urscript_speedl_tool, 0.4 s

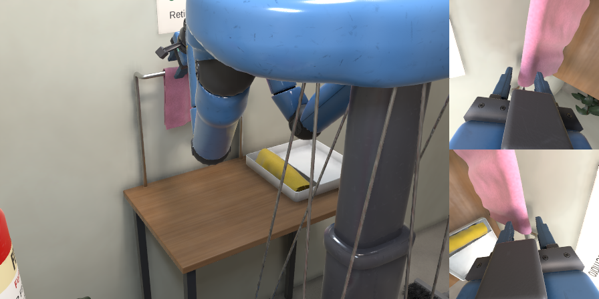R 14 471 1535, -34 70 62, -34 -71 62, 48. L -145 471 1443, -35 70 62, 34 71 -62, 49. Base. Camera 1693, 0 46 89, 100 0 0

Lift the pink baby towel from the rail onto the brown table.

speedl(in_tool([0.000, -0.001, 0.035, 0.01, 0.00, -0.02]), a=5) # right
rq_move(135) # right
speedl(in_tool([0.000, 0.001, 0.034, -0.01, 0.00, 0.00]), a=5) # left
rq_move(136) # left
set_base([0.000, 0.000, 0.000])
